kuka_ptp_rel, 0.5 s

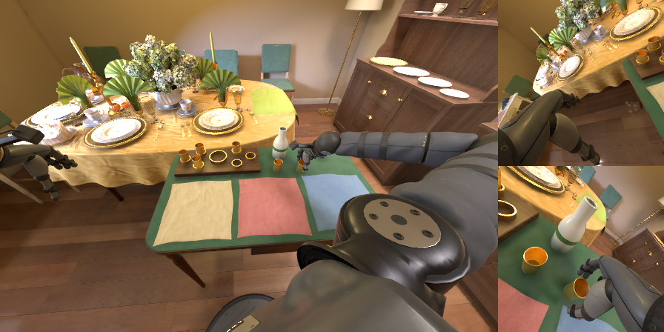R joints 75 105 -98 117 -135 51 -107, 381 -557 846, 0 0 -100, 77 -64 0, 60, tips 15 10 125, 24 84 126, 6 85 125, -10 40 66, -22 39 60. L joints -55 147 51 90 96 -43 41, 640 160 1023, 0 0 -100, -97 26 0, 96, tips 15 12 123, 21 -106 124, 4 -106 125, -13 -107 122, -28 -104 102. Torso joints 642. Base. Head -38 45. Camera 114 -50 1356, 56 -43 -71, -61 -79 0

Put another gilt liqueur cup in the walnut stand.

R: GRIP(45.8)
R: SET_thumb({thumb_x 0.2, thumb_y 6.6, thumb_z 0.0})
R: SET_index({index_x 0.0, index_y -8.6, index_z 0.0})
R: SET_middle({middle_x 0.0, middle_y -9.6, middle_z 0.0})
